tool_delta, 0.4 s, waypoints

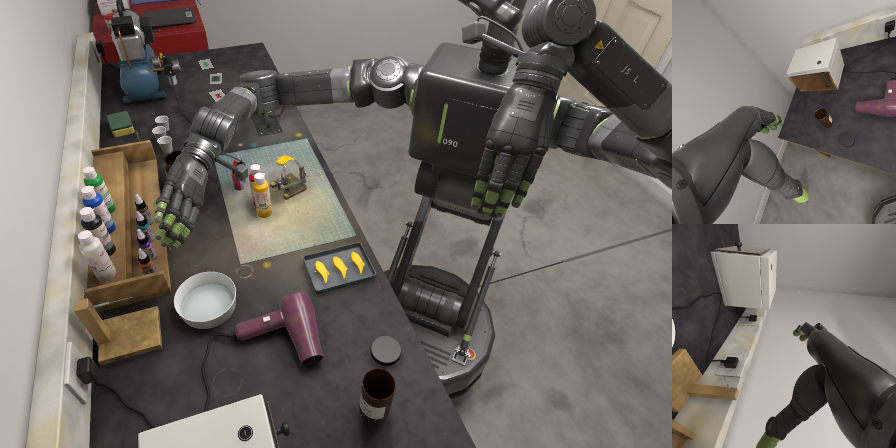R -318 602 576, -70 51 -50, 44 -24 -86, 96, tips 15 -36 106, 21 130 107, 4 131 108, -13 131 105, -30 124 85. L 235 432 518, 0 100 0, 44 0 90, 96, tips 15 12 123, 21 -106 124, 4 -106 125, -13 -107 122, -28 -104 102. Camera 856, 1 72 70, 100 -1 0

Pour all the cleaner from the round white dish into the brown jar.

R582505512525565513500t500500500i500500500r500500500l500501498 L500500500500500500500
